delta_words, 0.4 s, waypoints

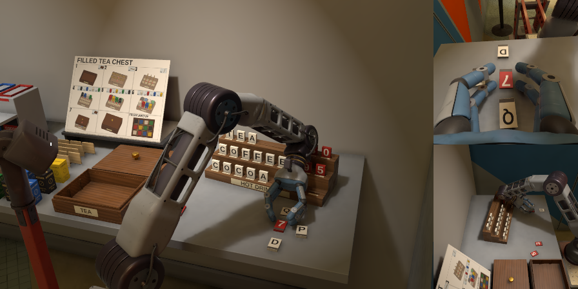R 139 700 969, -33 55 -76, -92 0 40, 33, tips 18 -25 147, 18 24 147, -18 25 146, -18 -25 147. Base. Camera 1510, -2 44 90, 100 6 0

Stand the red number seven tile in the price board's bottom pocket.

R down 2 away 1 tipnear 1 close 7t500505500i500495500m500495500r500505500 B500500500
